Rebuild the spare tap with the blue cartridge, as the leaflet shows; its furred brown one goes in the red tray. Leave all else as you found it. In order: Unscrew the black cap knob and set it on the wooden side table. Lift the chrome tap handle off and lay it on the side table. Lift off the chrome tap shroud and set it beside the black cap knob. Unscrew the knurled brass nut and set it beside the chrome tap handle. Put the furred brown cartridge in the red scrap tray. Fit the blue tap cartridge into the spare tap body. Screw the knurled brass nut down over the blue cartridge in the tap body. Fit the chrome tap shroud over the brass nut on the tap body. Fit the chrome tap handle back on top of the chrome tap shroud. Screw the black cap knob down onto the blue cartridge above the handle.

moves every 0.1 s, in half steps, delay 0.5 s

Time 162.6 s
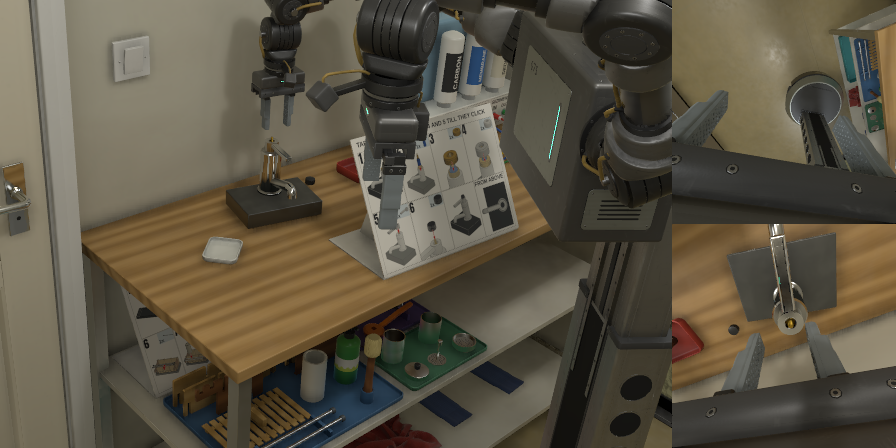C530 R484717737500600500419500441044e541628748 L523634497500600500487500599110e585568495

R529564574501438499500e525540520
R515578565501438499500e503548506
R507590557500438500500e490550496
R499596540500438500500e478548485
R498594524501440501500e475548482 Le500500503
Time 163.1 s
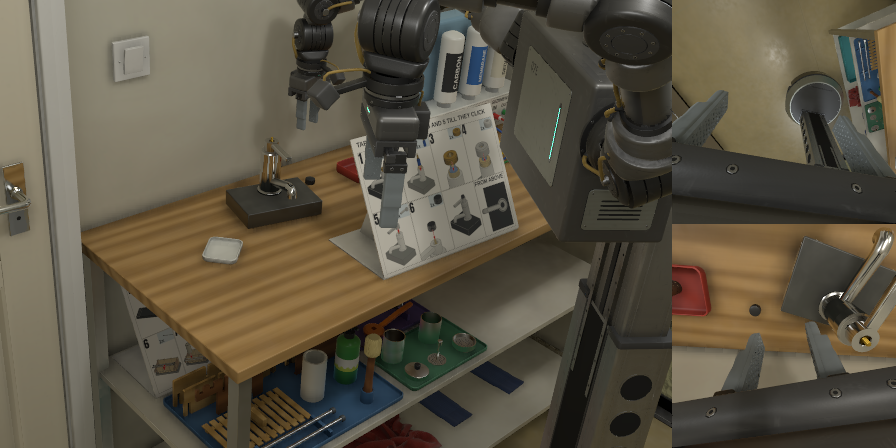C530 R500725754500600500460499409044e556632760 L523634498500600500487500599110e585568495

R497584511500448503500e476548484
R498566504500460503500
R500540500500478500500
hold
hold
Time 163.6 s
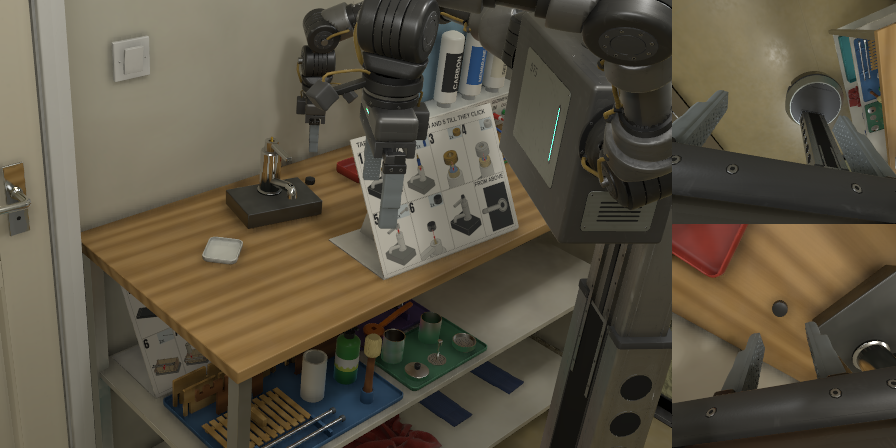C530 R502748767501600500514500401044e553645758 L523634498500600500487500599110e585569496

hold
R499514499
R499528499
R500532500
R499528501500500503500
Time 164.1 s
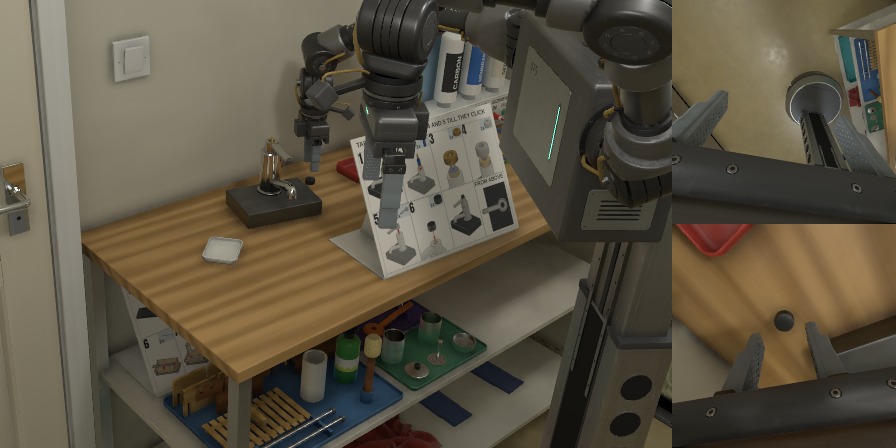C530 R502757767501600500532500405044e550650755 L523634498500600500487500599110e585568495

R500524500
R501522501
R500516500
R501514499
R499508499
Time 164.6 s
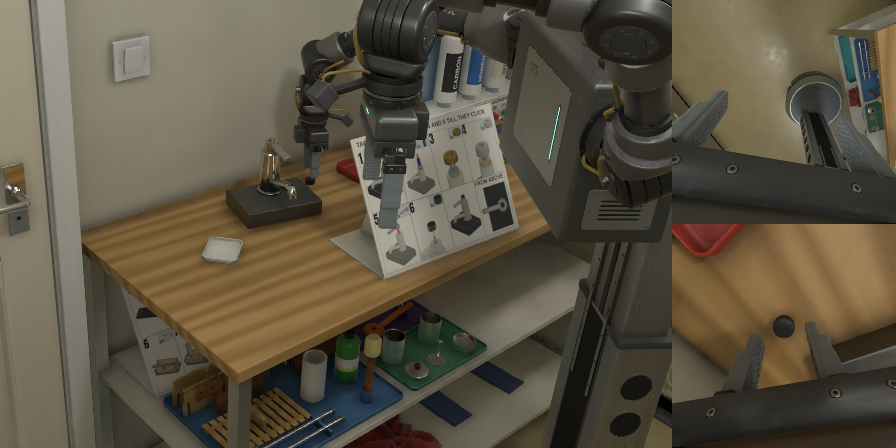C530 R502763767500600500531500405044e548653754 L523634498500600500487500599110e586568495

R500506500
R500502500
hold
R500498500500500500460
R500500500500500500460
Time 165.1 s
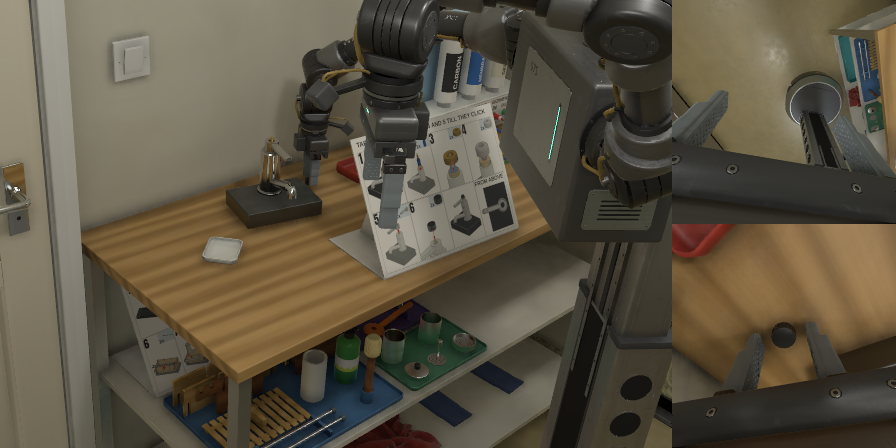C530 R502767767500600500531500405044e547656752 L523634498500600500487500599110e585568495

R500500500500500500460
R501500499500500500462
hold
hold
hold
hold
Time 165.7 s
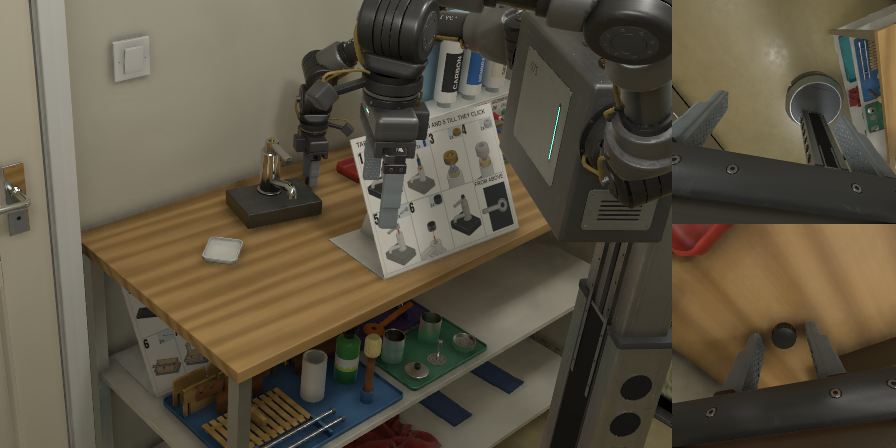C530 R502768767499600500531500405031e547657752 L523634498500600500487500599110e585568495

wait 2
R500476500
R500450500500496500500
R500422500500480500500
R500408497500462500500
R497396494501450499500
R493394490500446497500
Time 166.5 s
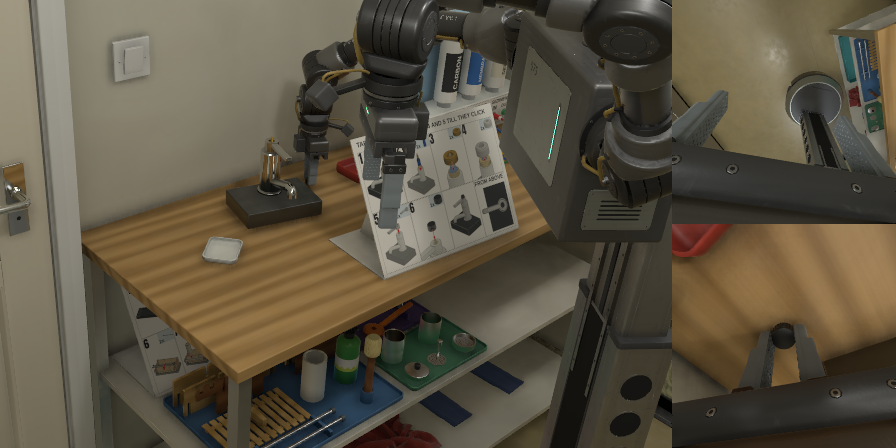C530 R502766767500600500531500405022e548655753 L523634498500600500487500599110e586568495

R488396481500444497500
R479398470499442499500
R467410454499442499500
R456424440500442497500
R447444427501442499500
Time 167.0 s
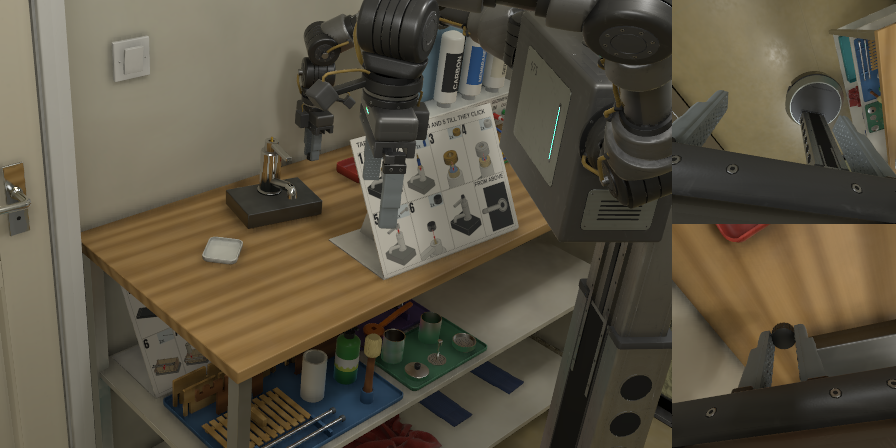C530 R501745767499600501556501417022e554641759 L523634498500600500487500599110e585568495

R441460418500444500500
R441478418500446500500
R442488422500448500500
R455504438500458500500
R469514455500468500500
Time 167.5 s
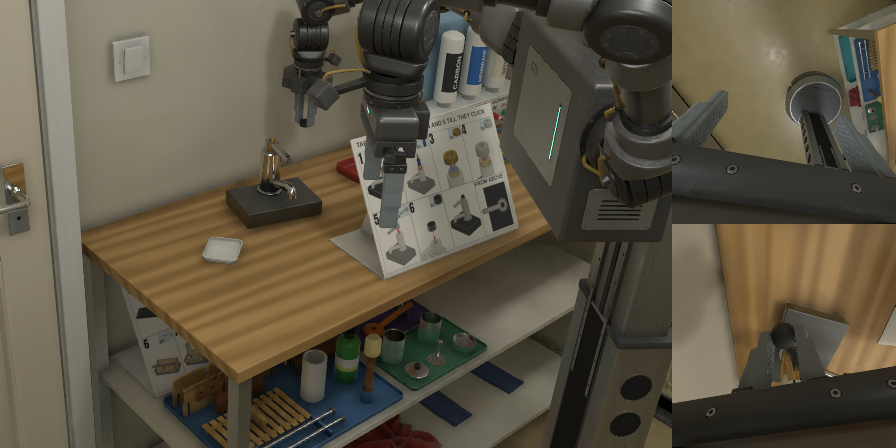C530 R494722756500600500590500456022e549631755 L523634498500600500487500599110e585568495

R484512477499482501500
hold
hold
hold
R501504499500486500500
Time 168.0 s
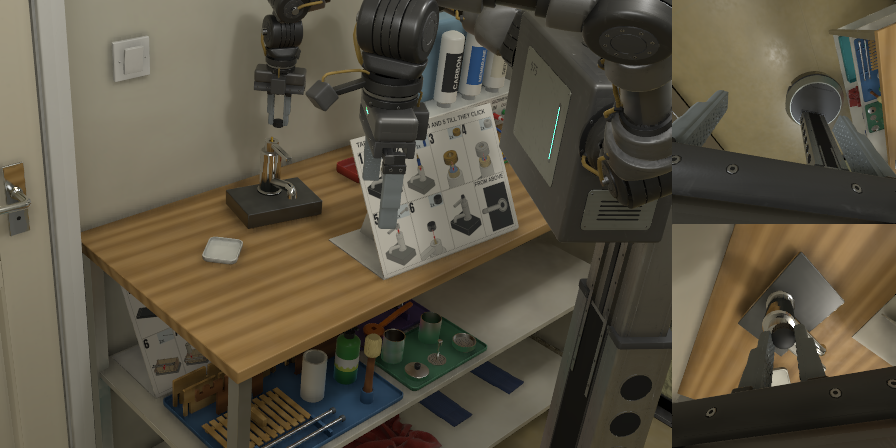C530 R480719737500600501600500499022e536628744 L523634498500600500487500599110e585568495

R501508499501476499500
R501514499501480499500
R500516500
R500518500
R500516500
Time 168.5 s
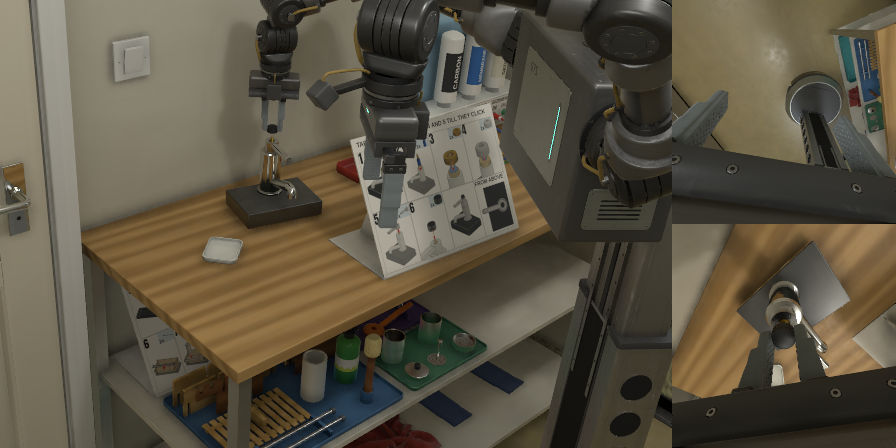C530 R479720735499600500600501505022e536629743 L523634498500600500487500599110e585568495

R501512501
R500506500
hold
hold
hold
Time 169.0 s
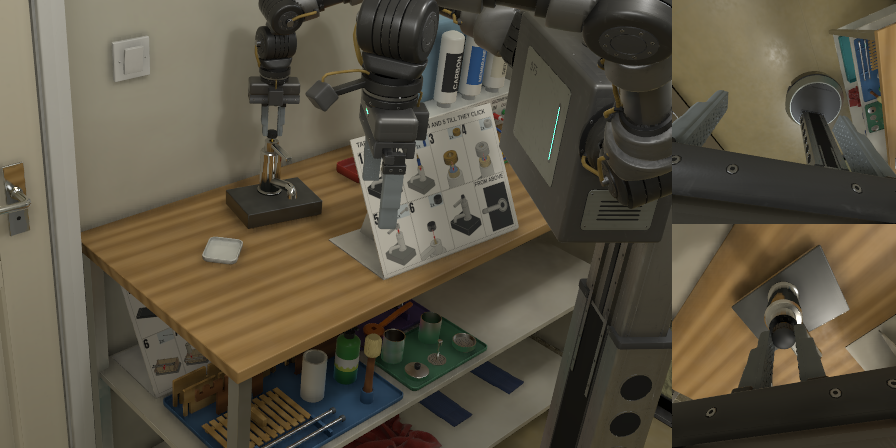C530 R479724735500600500599500516022e535631743 L523634498500600500487500599110e586568495

R500504500499544501500
R500504500499590501500
R501504499500612500500
R501504499500614500500
R501504499500616500500
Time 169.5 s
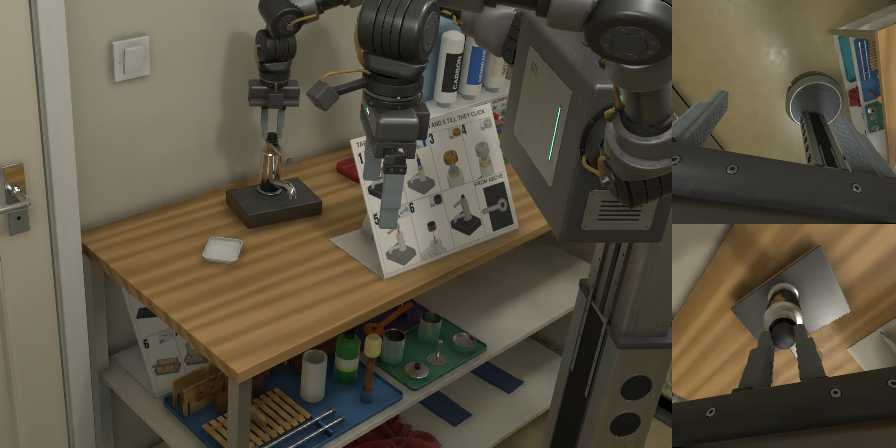C530 R479725735500600500599500516022e535631742 L523634498500600500487500599110e585568495

R503504500500616500500e503512503
R503504500500614500500
R503504500500616500500e501500501
R501504499500614500500
R503504497500614500500e501502501
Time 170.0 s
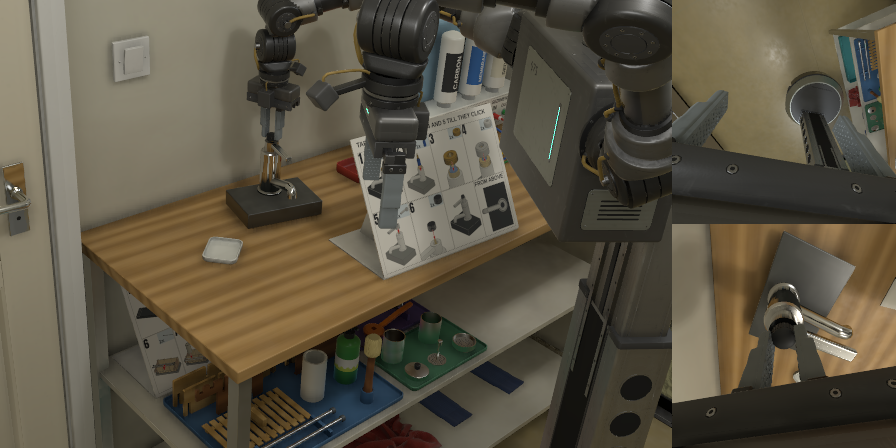C530 R479725735500600500580500440022e535635743 L523634498500600500487500599110e585568495

R503504497500614500500
R503504497500614500500e501498501
R503504497500616500500
R503504497500614500500e500500500
R503504497500614500500e500498500
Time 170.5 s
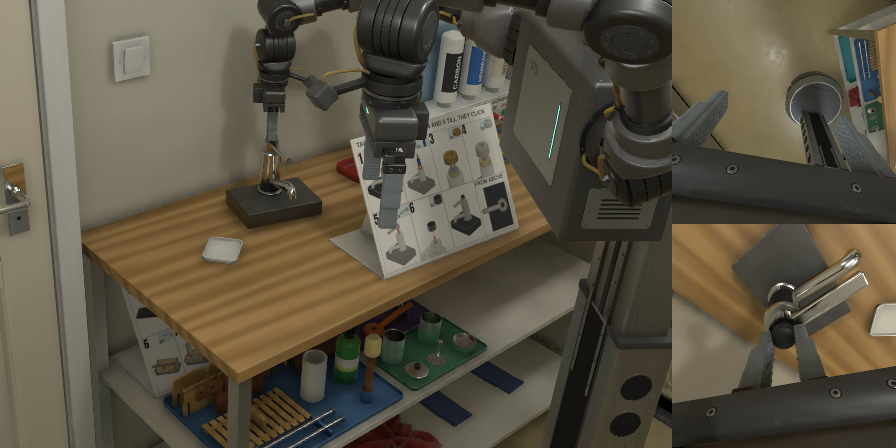C530 R478725735500600500490500400022e535636744 L523634498500600500487500599110e585568495

R503504497500614500500
R502504496500616500500e500502503
R502504496499616501500
R502504496499614501500e501496501
R502504496499614501500
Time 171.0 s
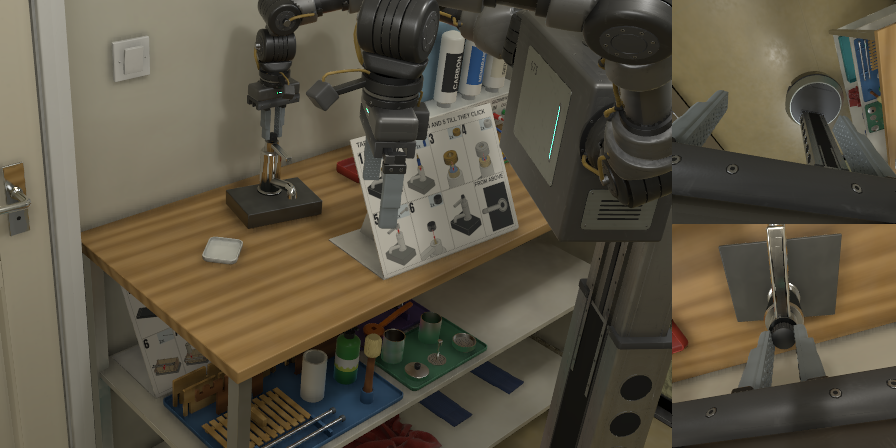C530 R479725736500600500410500456022e535635744 L523634498500600500487500599110e585568495

R500504497500614500500e499498499
R500504497500616500500
R500504497500614500500e500504503
R500504497499614501500e503498500
R500504497499614501500
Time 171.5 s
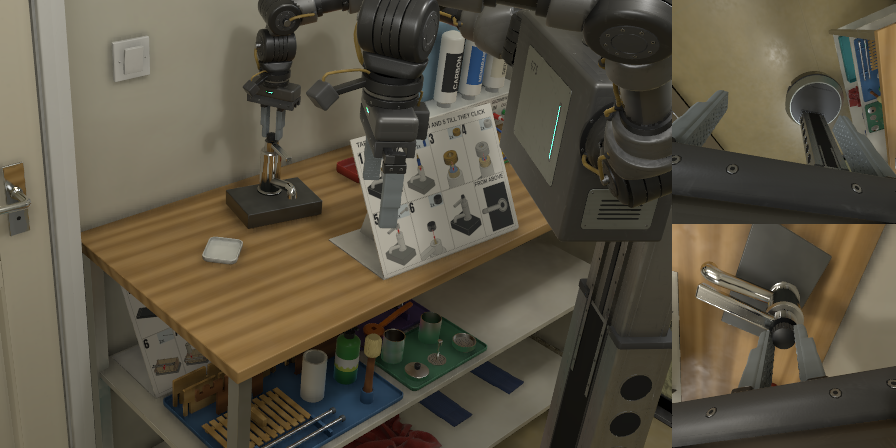C530 R479725736500600500421500561022e535635744 L523634498500600500487500599110e585568495

R500504497500614500500e499498499
R499504499500614500500
R499504499500606500500
R500504500500568500500
R500504500500528500500
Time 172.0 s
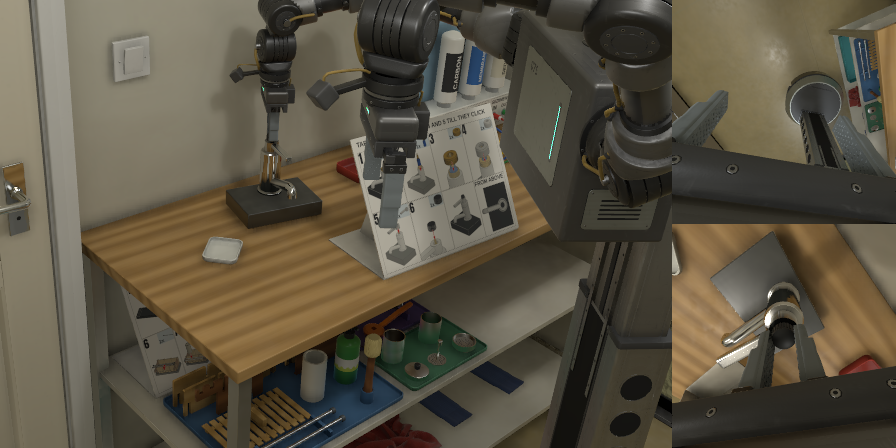C530 R479725735500600500502500600022e536636744 L523634498500600500487500599110e585569495

hold
hold
R500504500500500500511
hold
hold
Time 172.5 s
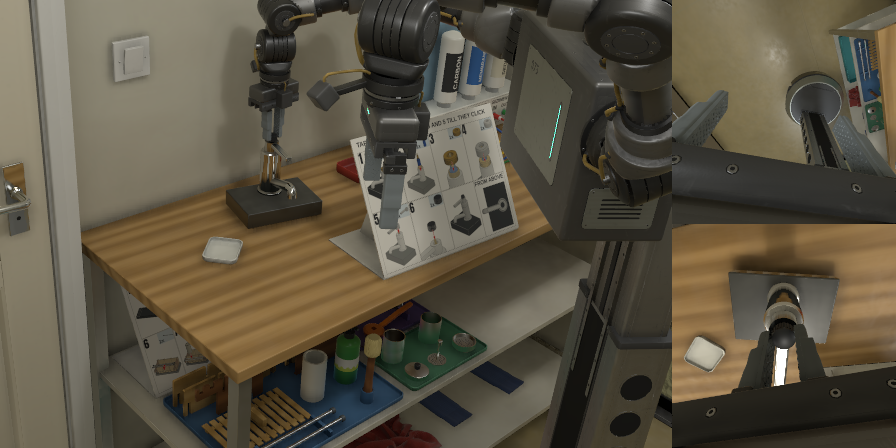C530 R479725735500600500573500568022e536637744 L523634498500600500487500599110e585568495

hold
R500498500500494500500
R500496500500456500500
R500496500500414500500e499482499
R500498500500390500500
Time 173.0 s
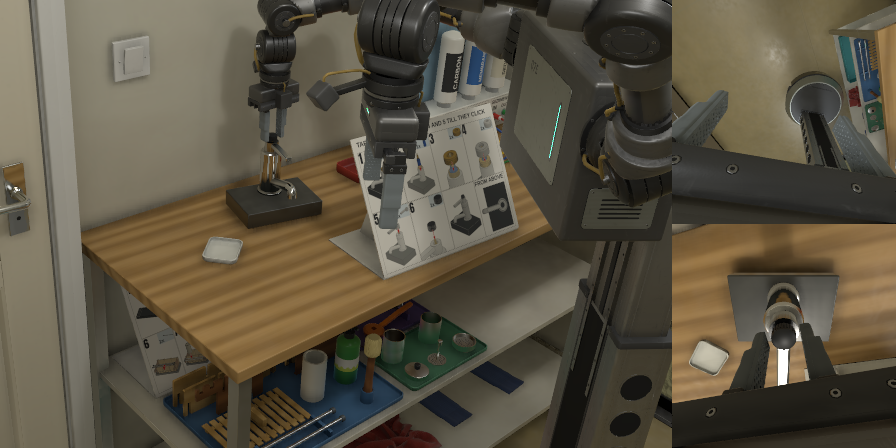C530 R479725735500600500574500568033e535637744 L523634498500600500487500599110e586568495

R500498500499386499500
R500498500499386499500
R500500500500388500500e497480494
R500500500500386500500
R503498500500386500500
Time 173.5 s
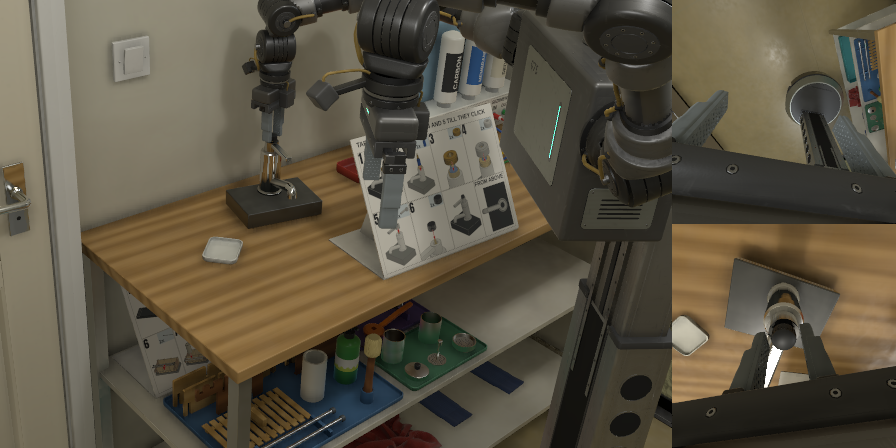C530 R479725735500600500521500598033e535635744 L523634498500600500487500599110e585568495

R501498499500386500500e500494500
R500500500500386500500e501506504
R499500501500388500500
R501502501500388500500
R500500500500386500500e501502501
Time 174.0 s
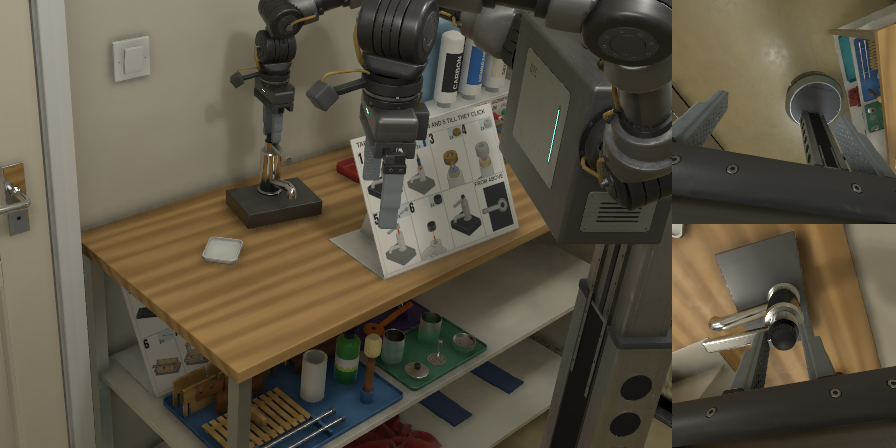C530 R479725735500600500435500576033e535631742 L523634498500600500487500599110e586569496

R499498499500386500500
R500500500500384500500e501504501
R501500499500386500500
R503500500500386500500e501502501
R500498500500388500500
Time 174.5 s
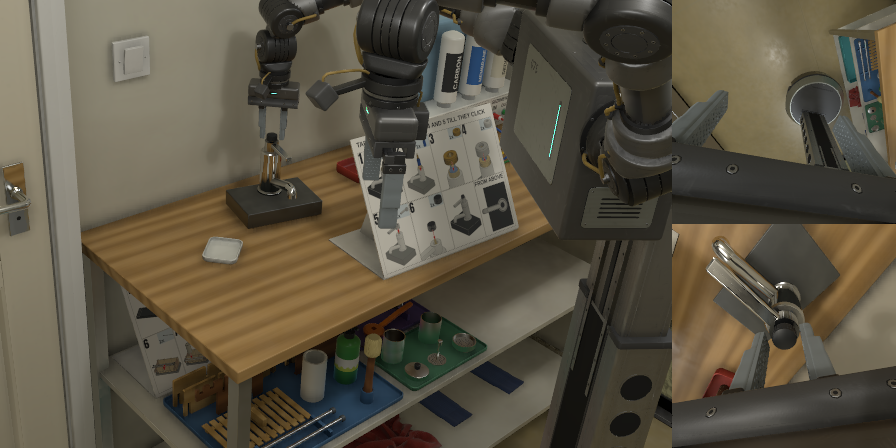C530 R479725735500600500401500485033e535631743 L523634498500600500487500599110e585568495

R501500501500386500500e500502500
R499500499500386500500
R500500500500388500500e500502500
R500498500500394500467
R501500501499432499500
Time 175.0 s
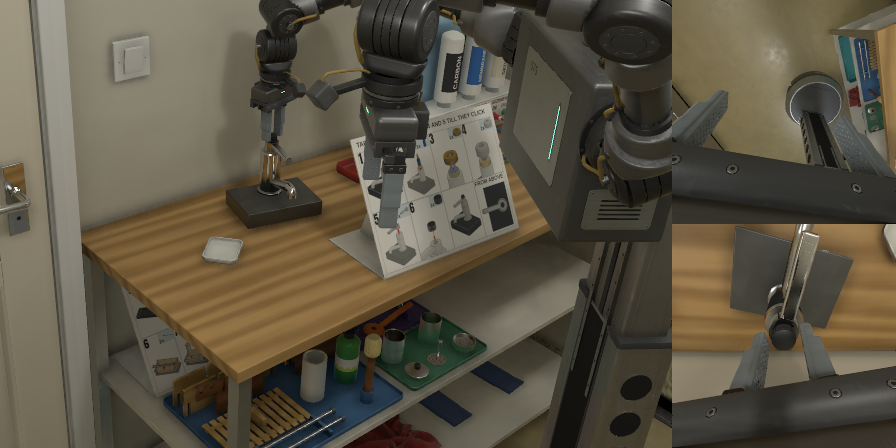C530 R479725735500600500462500408033e535631743 L523634498500600500487500599110e585568495

R500500500500474500500e499502499
R500500500500496500500
hold
hold
R500500500500508500500
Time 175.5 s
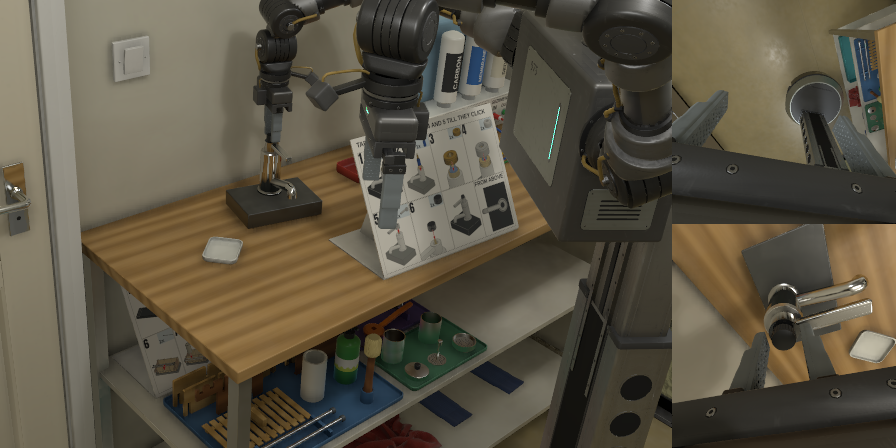C530 R479725735500600500549500413028e535630743 L523634498500600500487500599110e585568495

R500500500500546500500
R500500500500588500500
R500500500500612500500
R500500500500616500500
R500500500500618500500
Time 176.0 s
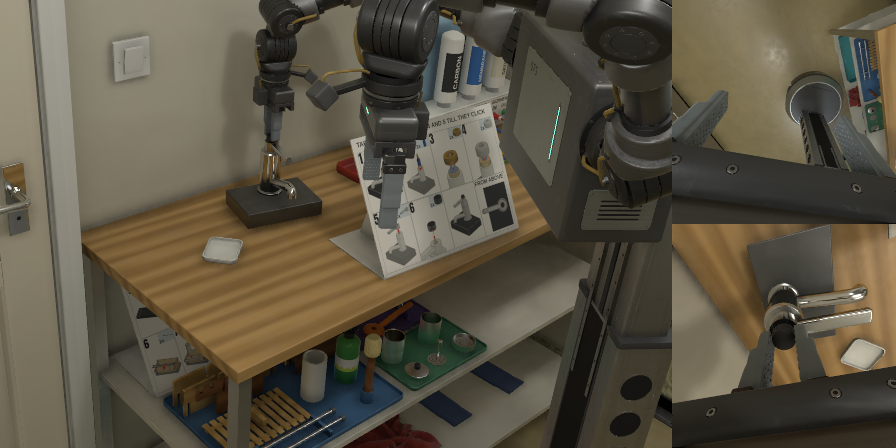C530 R479725735500600500549500413022e535631743 L523634498500600500487500599110e585568495

R500500500500616500500
R500500500500614500500e500498500
R500500500500616500500
R500500500500616500500e500494500
R500500500500616500500
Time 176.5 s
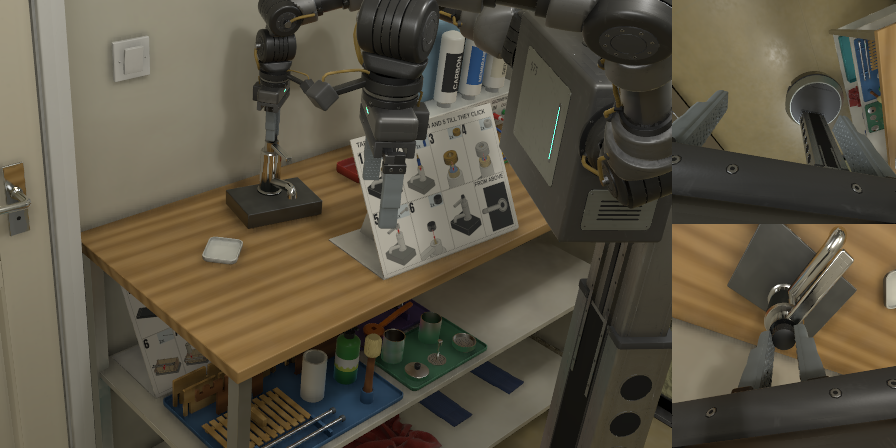C530 R479725735500600500459500409022e535635744 L523634498500600500487500599110e585568495

R500500500501616499500e497500497
R500500500500616500500
R501500501500618500500e501496501
R501500501500616500500
R501500501501616499500e497498497
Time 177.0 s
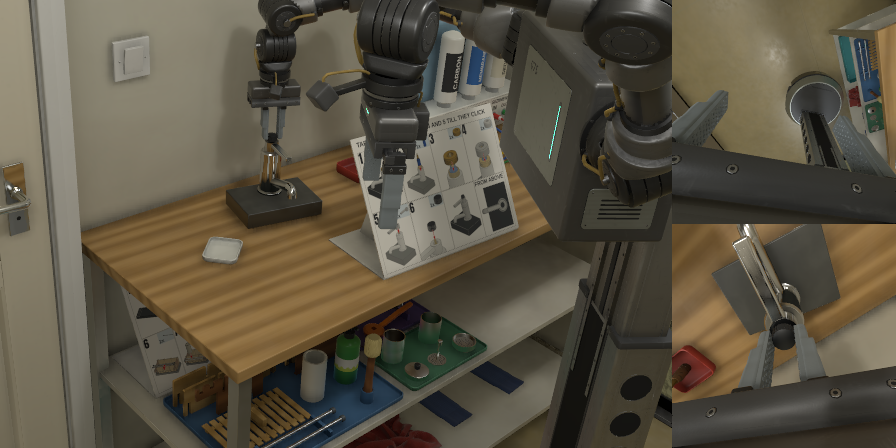C530 R479725735500600500401500488022e535636744 L523634498500600500487500599110e585568495

R501500501500614500500e500496497
R501500499500616500500 Le500498500
R501500499500618500500
R501500499500616500500e500502500
R503500500500616500500
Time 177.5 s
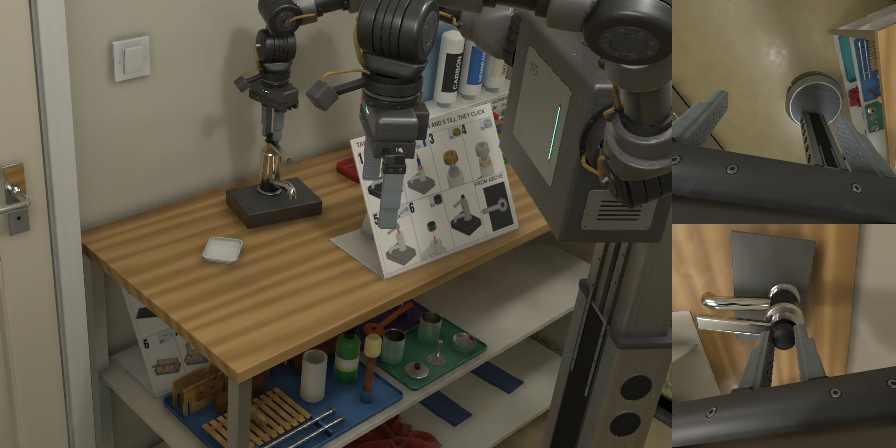C530 R479725735500600500440500580022e536636744 L523634498500600500487500599110e585568495

R503500500500616500500
R501500499500610500500
R501500499500568500500
R501500499500528500500
hold
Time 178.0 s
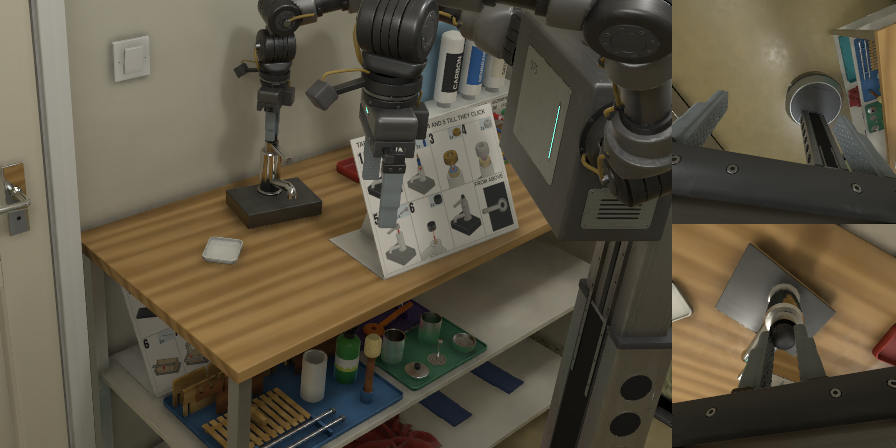C530 R479725735500600500538500592022e536636744 L523634498500600500487500599110e586568495

hold
R501500499500500500511
hold
hold
hold
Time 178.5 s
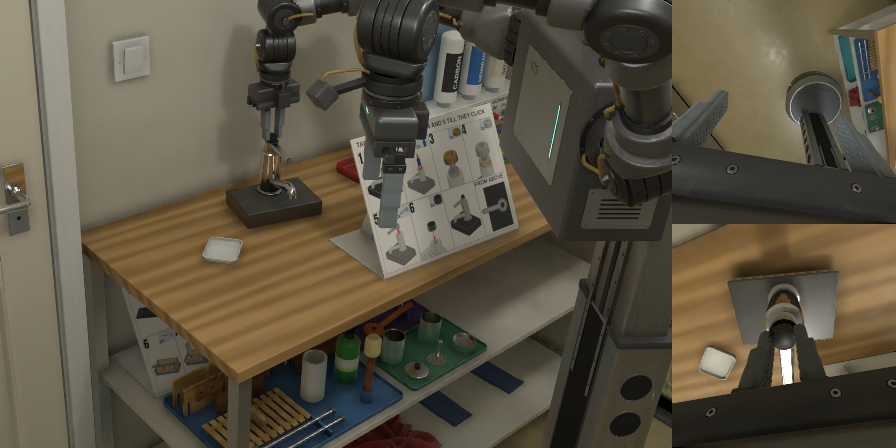C530 R479725735500600500580500560022e536639744 L523634498500600500487500599110e586568495

R500500500500492500500
R500500500500454500500e500488497
R500500500500412500500
R500498500499388499500
R500498500500386500500
R500500500500382500500
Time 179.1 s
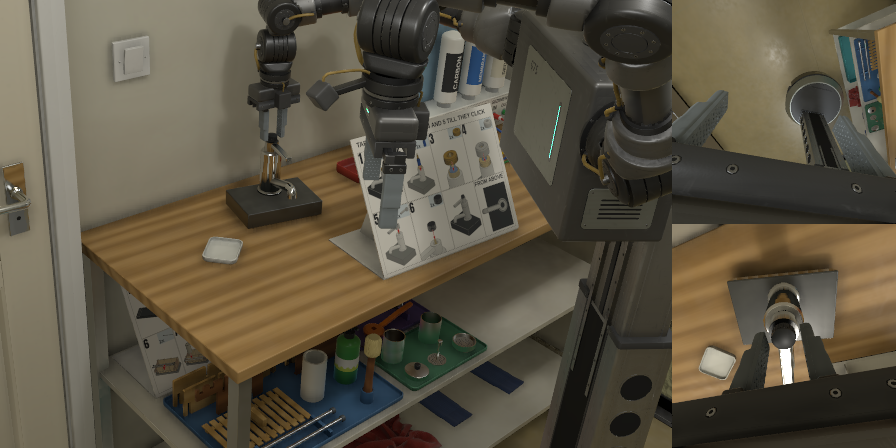C530 R479725735500600500579500561033e536639744 L523634498500600500487500599110e586568495

R500500500500384500500e497480497
R500500500500384500500
R500498500500384500500
R501500499500384500500
R500500500500386500500
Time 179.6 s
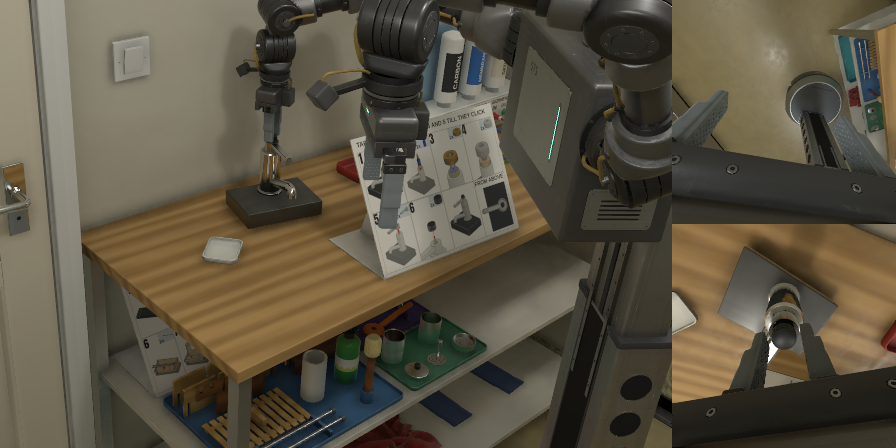C530 R479725735500600500509500600033e536636744 L523634498500600500487500599110e586568495

R500500500500384500500
R500498500500384500500e500500500
R500500500500384500500
R501500501500384500500e501502501
R500500500500384500500
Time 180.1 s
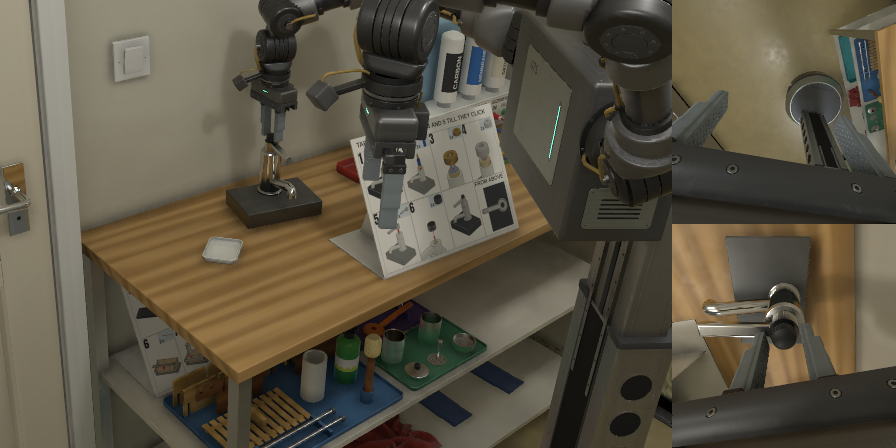C530 R479725735500600500419500558033e535632743 L523634498500600500487500599110e586568495

R500500500500384500500e500500500
R500498500500384500500
R500500500500384500500e501502501
R500500500500384500500
R500500500500386500500e501504501
